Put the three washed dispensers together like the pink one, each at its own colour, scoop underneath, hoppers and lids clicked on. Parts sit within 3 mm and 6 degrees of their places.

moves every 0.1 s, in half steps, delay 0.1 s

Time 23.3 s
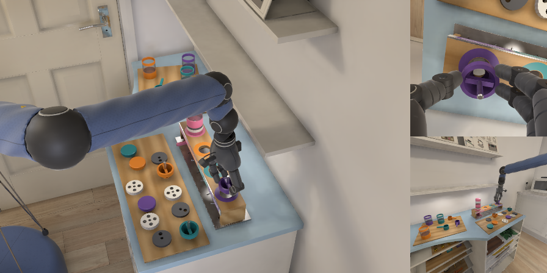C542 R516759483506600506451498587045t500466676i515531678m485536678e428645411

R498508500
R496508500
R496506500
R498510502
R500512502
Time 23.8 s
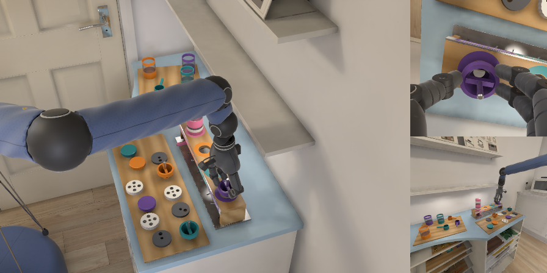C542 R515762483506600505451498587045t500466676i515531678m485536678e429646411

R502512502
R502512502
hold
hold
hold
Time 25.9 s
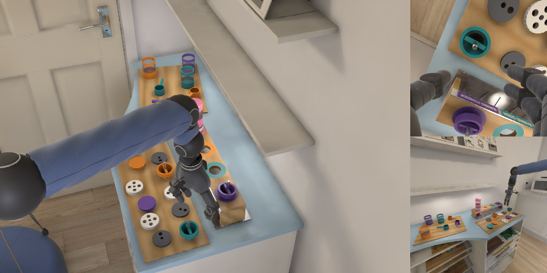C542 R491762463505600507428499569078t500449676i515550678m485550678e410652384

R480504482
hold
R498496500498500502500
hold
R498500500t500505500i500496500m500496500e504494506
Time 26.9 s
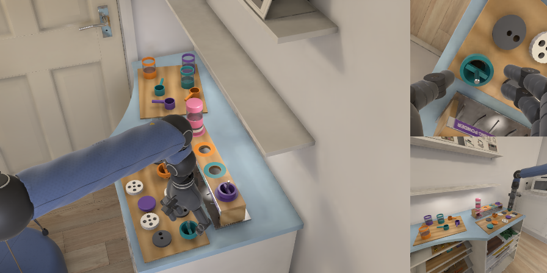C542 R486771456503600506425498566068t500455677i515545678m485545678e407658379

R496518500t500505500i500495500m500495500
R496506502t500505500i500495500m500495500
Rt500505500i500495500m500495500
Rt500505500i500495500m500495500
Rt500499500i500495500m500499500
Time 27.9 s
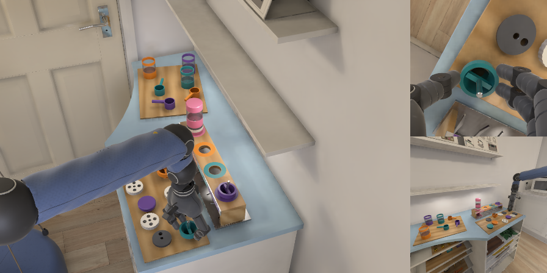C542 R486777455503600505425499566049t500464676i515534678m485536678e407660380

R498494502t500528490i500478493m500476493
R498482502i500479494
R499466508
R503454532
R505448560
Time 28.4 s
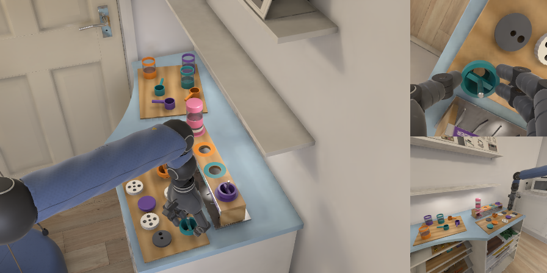C542 R487774456503600506425499566046t500466676i515533678m485536678e407660380

R511448583e542462553
R512452593e547458562
R512454597e548462566
R512456597e546468568
R516458595e544468571
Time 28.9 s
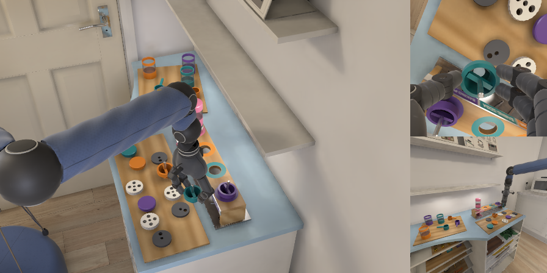C542 R490761480503600505425499566046t500466676i515533678m485536678e417650393

R518460597
R524468598
R532478596
R543492585
R548504572e539496581
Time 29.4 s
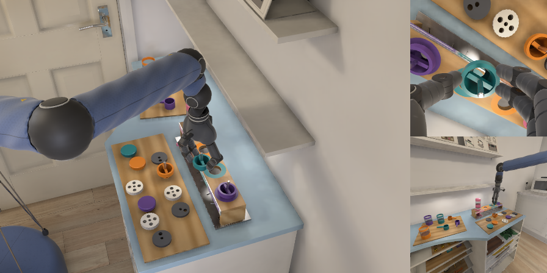C542 R498753506503600505425499566046t500466676i515533678m485536678e429642414

R542512547
R534512527
R517508509
hold
hold
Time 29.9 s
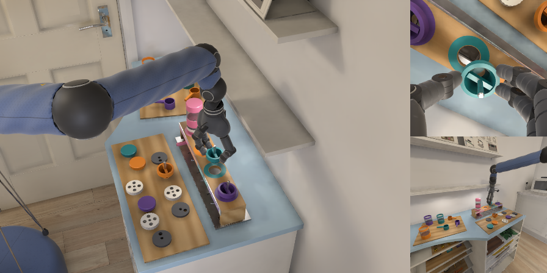C542 R507757515503600505425498566046t500466676i515533678m485536678e436642429

hold
hold
hold
R497496490
R496496480500500502500
R498498472
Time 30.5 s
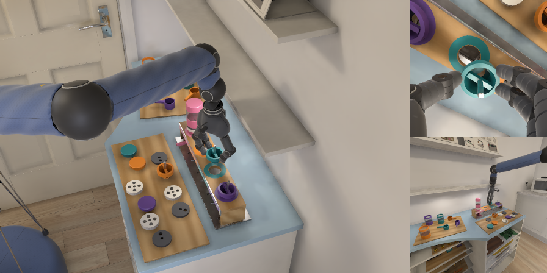C542 R507757514503600506425499566046t500466676i515533678m485536678e436642428

R498502470500500502500
R498506476500500502500
R499508484
R498508494
R496508498
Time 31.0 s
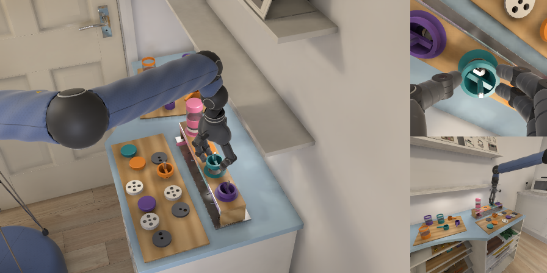C542 R507758507501600506425497566046t500466676i515533678m485536678e435644424

R496508500
R498508500
R498512500
R496516500e504508506
R496514502
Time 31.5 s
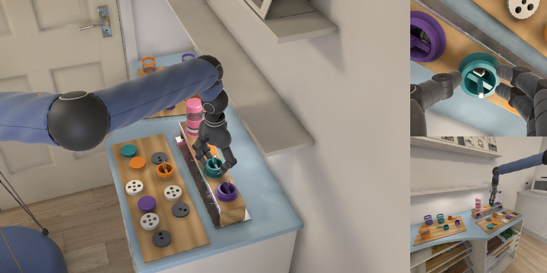C542 R507762507501600506425497566046t500466676i515533678m485536678e435646424

R498506502
hold
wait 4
R496496500
hold
hold
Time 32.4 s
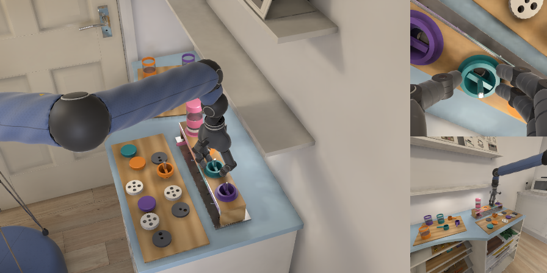C542 R507764507501600506425497566046t500466676i515533678m485536678e435646424

Rt500521494i500484496m500482496
R496498502t500507499i500494499m500494499
R496496502t500499500i500501500m500501500
R496492500t500498500i500502500m500502500
R496472500t500498500i500503500m500503500
R488454499t500497500i500504500m500504500
R455458492t500487500i500514500m500513500
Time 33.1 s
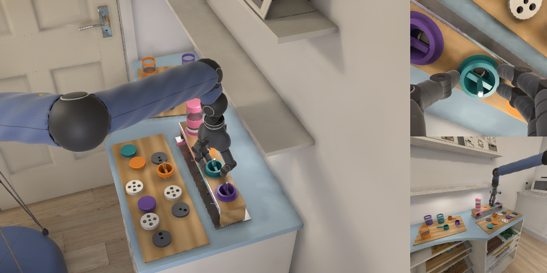C542 R507762507501600506425497566052t500462676i515536678m485538678e435645424

R419474489500498500500t500486500i500514500e474494450
R402488502502488500500t500490500m500508500e474498450
R398498523502478498500i500504500e483504465
R399506539502472498500e490508479
R401510546504470498500e495508488
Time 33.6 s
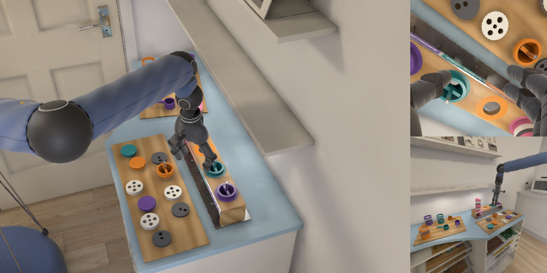C542 R488756507503600507420498560078t500449676i515550678m485550678e429643413

R409518546504470498500e500510494
R419526541504474500500e501512494
R444534527504482500500
R471532514504488500500
R490520505
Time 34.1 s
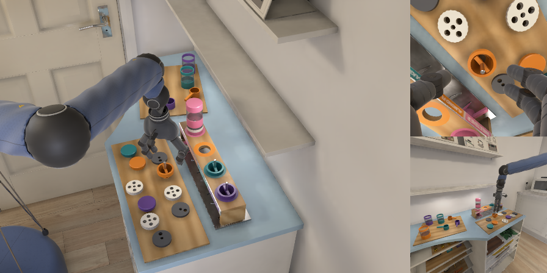C542 R466763518503599510408499539078t500449676i515550678m485550678e428645411

R496504502
hold
hold
R496516500t500504500i500496500m500496500
R498536500t500505500i500495500m500495500
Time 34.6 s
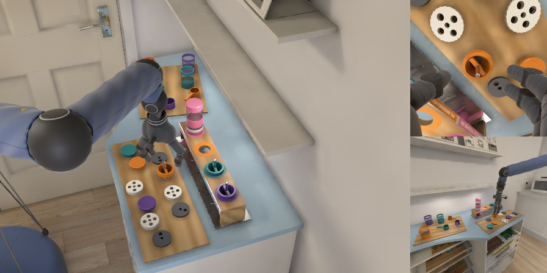C542 R465766518503599512407499537078t500449676i515550678m485550678e429647411

R498544500500498500500t500505500i500495500m500495500
R498538500t500505500i500495500m500495500
R496528500t500505500i500495500m500495500e504512502
R498516502t500505500i500495500m500495500
R498506502t500505500i500495500m500495500
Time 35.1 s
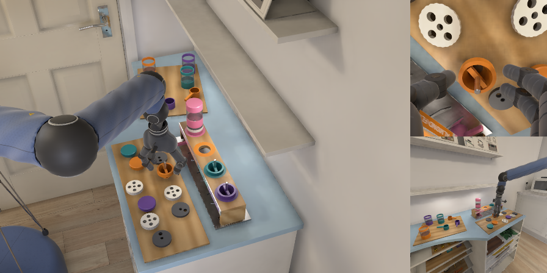C542 R465776518502599512407498536065t500456677i515543678m485543678e431651412

Rt500505500i500495500m500495500
Rt500505500i500495500m500495500
Rt500505500i500495500m500495500
Rt500505500i500495500m500495500
Rt500499500i500495500m500499500
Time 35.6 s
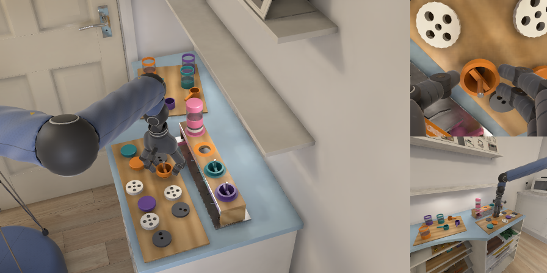C542 R465777518503599512407498536051t500463677i515536678m485536678e431651413

Rt500505499i500496499m500496499
Rt500517495i500489497m500488497
Rt500528491i500482495m500480495
R498494500t500529490i500479494m500478494
R498482500t500529490i500478493m500477493
R500466502
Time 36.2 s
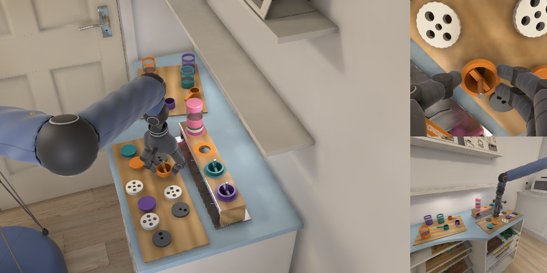C542 R465777518503599512407498536046t500465676i515534678m485535678e431651413

R517446513
R538432523i500478494m500477494
R553426536e511462537
R562428541e514458549
R572434544
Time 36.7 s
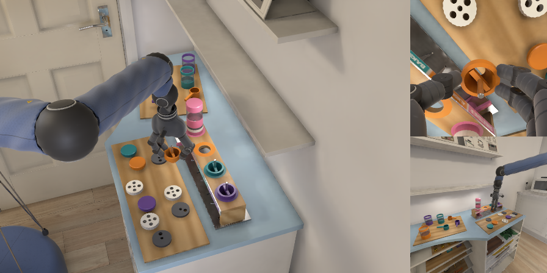C542 R474761524503599512407498536046t500465676i515533678m485535678e431645417

R578450544
R582474541
R577498536e525500564
R560512527
R540514517
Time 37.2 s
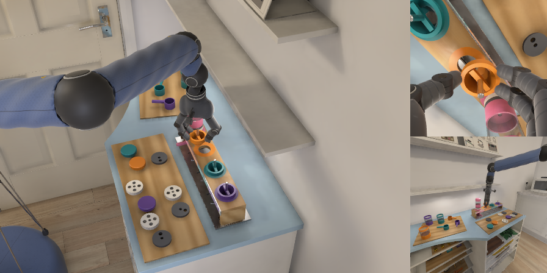C542 R495754534502599512407497536046t500465676i515533678m485535678e437639433

R519508506
hold
hold
hold
R495500492
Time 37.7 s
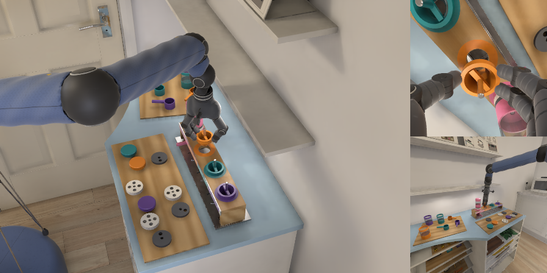C542 R499756536502599512407498536046t500465676i515533678m485535678e439640438

R495502484
R497506482500500502500
R497510488
R498512496
R498510500
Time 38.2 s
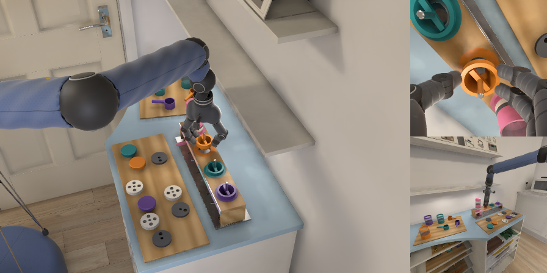C542 R499759533502599512407497536046t500465676i515533678m485535678e438642435

R496508500
R496506500
R496506500
R498508500
R498508500
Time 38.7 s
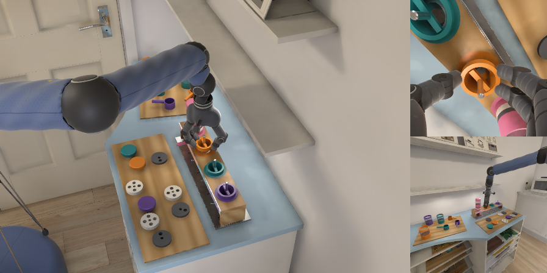C542 R499762532502599512407497536046t500465676i515533678m485535678e439643435

R498508500
R496504502
R496502500
hold
hold
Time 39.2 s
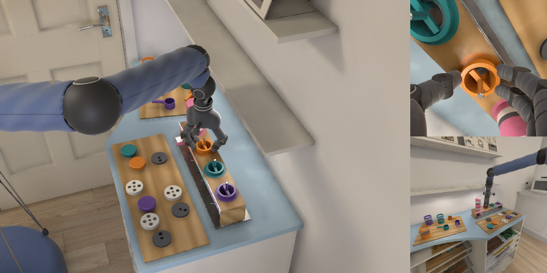C542 R499764532502599512407497536046t500465676i515533678m485535678e439645435

hold
R498498502t500514496i500489497m500488497
Rt500501500i500499500m500499500
Rt500499500i500501500m500501500
R498492500t500498500i500503500m500503500
R496486500t500497500i500504500m500504500
R496478500t500492500i500509500m500508500e498490502
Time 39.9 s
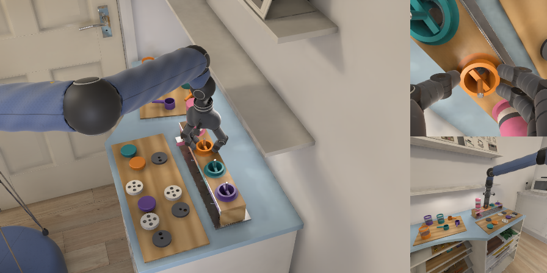C542 R499764532502599512407497536051t500463676i515535678m485537678e439645435

R498478500t500486500i500514500m500512500
R498480502t500489500
Rt500493500i500507500
hold
R496496500
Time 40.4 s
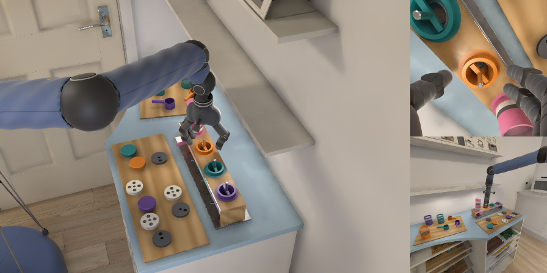C542 R499760533502599512407497536077t500450676i515549678m485549678e439642435

hold
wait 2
Rt500498501i500502501m500502501
Rt500488503i500512502m500512502
Rt500473504i500524503m500523503
Rt500468501i500534500m500534500
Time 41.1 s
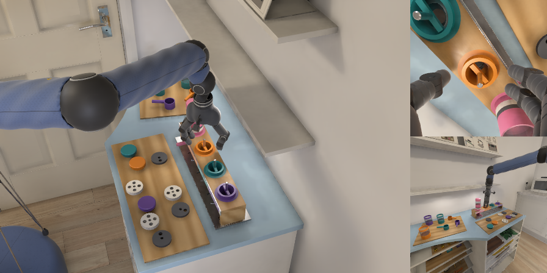C542 R499760533502599512407497536086t500445678i515553679m485553679e439642435

Rt500472497i500524499m500524499
Rt500485497i500517497m500518497
Rt500493498m500508498
Rt500497499
Rt500499499
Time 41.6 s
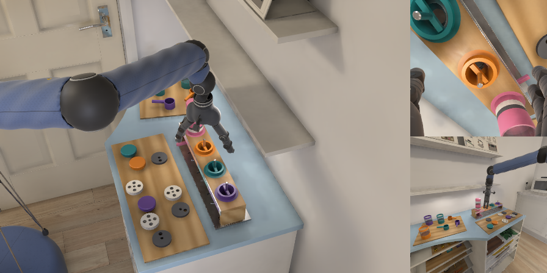C542 R499760533502599512407497536152t500409677i515589679m485589679e439642435

R494488495t500508500i500492500m500492500
R485472485t500512500i500489500m500488500
R469464464t500511499i500490499m500489499
R449474440498500500500t500509499i500491499m500490499
R437488423t500507499i500490499m500490499e465500423
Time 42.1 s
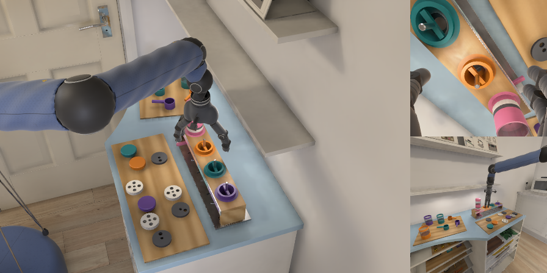C542 R496756529502599512407498536137t500419677i515579679m485579679e436641430

R433500419496500500500t500506500i500489500m500488500
R435512421496500502500t500506500i500488500m500488500
R435526421496500502500t500507500i500488500m500487500
R442542429496500502500t500508500i500488500m500488500e468530434
R453558444t500508500i500488500m500488500e480534457
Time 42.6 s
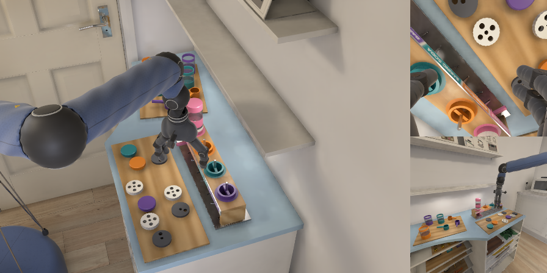C542 R479758507502600509407499536110t500430677i515562678m485561678e426644407

R467562465496500502500t500509500i500489500m500495500e492532475
R482554481t500509500i500495500m500495500e501528492
R494532495t500509500i500496500m500496500e504516500
R496512498t500509500m500496500
Rt500499500i500497500
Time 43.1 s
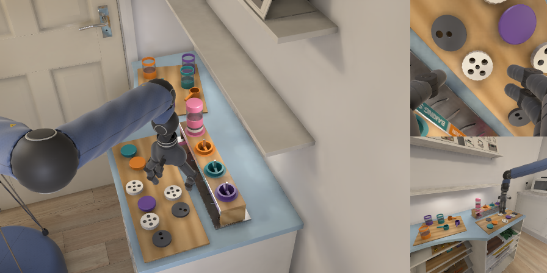C542 R473772498501600507407498536085t500443677i515550678m485550678e423650401

Rt500509499i500490499m500490499
Rt500501500i500499500m500499500
R498506502t500507500i500497500m500496500
R498522502t500505496i500498492m500498492
R498534500t500505496i500497492m500497492e506536496
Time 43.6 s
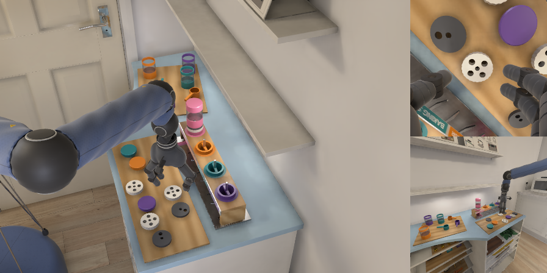C542 R472773498501600507407498536072t500450676i515545678m485545678e423651401

R500540498t500505493i500498493m500498493e505544494
R500538498t500505492i500497492m500497492e506534500
R498530502500500498500t500505492i500496492m500496492e506522503
R496520504t500504494i500495493m500496493
R496512502t500502495i500495495m500495495
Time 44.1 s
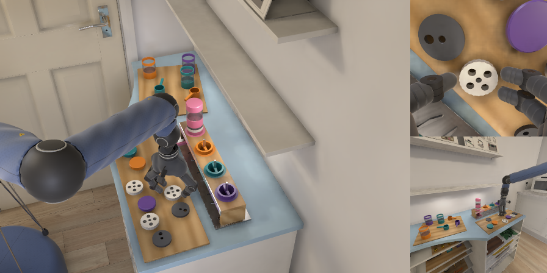C542 R473783498501600507407498536055t500459666i515537665m485537665e425658402

R496508500t500502496i500495497m500495497
R498506500t500502497i500496499m500495499
R498506502t500503499i500499500m500499500
R498508502t500502504i500498500m500498500
R498508500i500498499
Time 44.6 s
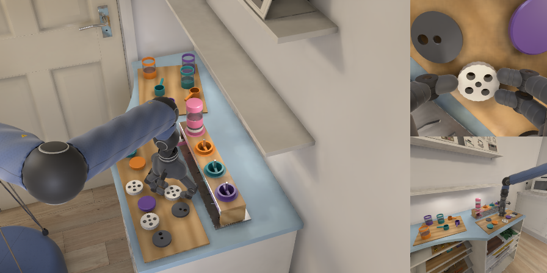C542 R473786498501600507407499536048t500461661i515532660m485532660e426659402

hold
Rt500503502i500497499m500497499
R496508500t500505499i500494498m500494499
R496506500t500505498
R496502500
R496492500t500507498i500494498m500493498
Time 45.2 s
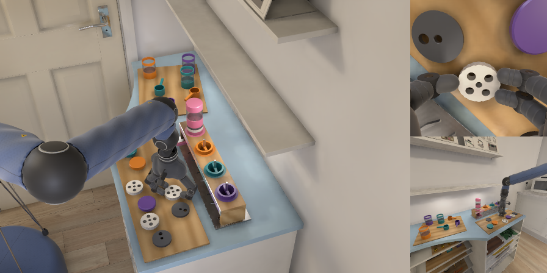C542 R473786498502600507407500536047t500463662i515532660m485533660e426659402

R496478500
R500456502500502500500t500508497i500493498m500493498
R506430505500504500500e494472499
R517414513500506500500t500509497i500492498m500492498
R530408522498508500500
